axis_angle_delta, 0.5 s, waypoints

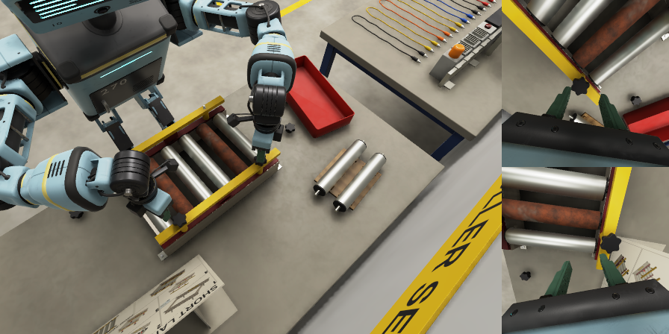R 569 -185 986, -1 -1 -100, 94 34 -1, 52. L 612 148 991, 0 0 -100, -57 82 0, 53. Base. Camera 920 -201 1716, -35 34 -87, 66 75 3

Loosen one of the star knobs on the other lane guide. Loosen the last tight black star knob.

right position: 4.5 3.5 0.6; rotation: -0.02 -0.03 -1.00 19.8
left position: 0.3 -1.1 0.2; rotation: -0.04 -0.02 -1.00 5.1
base: 0.0 0.0 0.0
